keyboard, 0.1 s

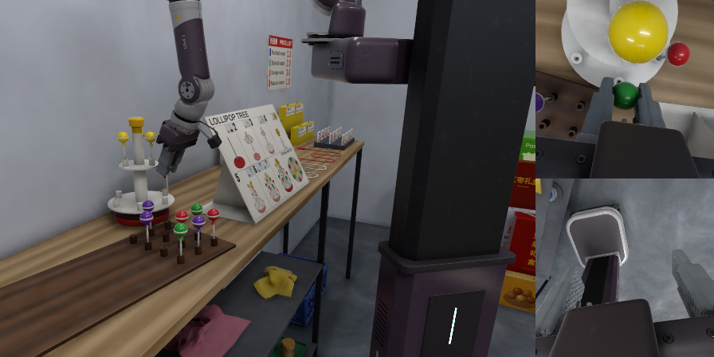R 502 78 1238, 0 100 0, 98 0 22, 94. L -246 259 960, -39 89 22, 44 -3 90, 25. Base. Camera 401, 1 28 96, 100 -3 0

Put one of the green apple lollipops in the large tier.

L> a3 f1 x25
